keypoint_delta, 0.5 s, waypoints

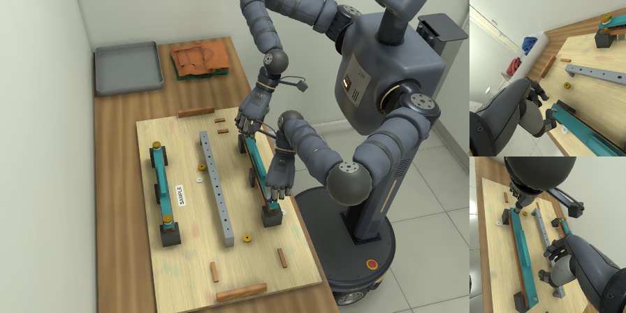R 75 943 952, -7 100 6, -52 2 -85, 30, tips 15 24 124, 21 69 125, 4 69 126, -13 70 121, -28 72 109. L 123 1008 749, 1 100 -5, 29 5 95, 10, tips 18 -30 106, 17 -66 108, 7 -44 75, -10 -40 66, -22 -39 60. Base. Camera 1143, 1 75 67, 100 -1 0

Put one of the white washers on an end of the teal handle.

R500500500502499504498499496t500500500i500500500m500500500r500500500l500500500 L501498500502500504499500495t500501500i500501500m500500500r500500500l500500500 B500500500
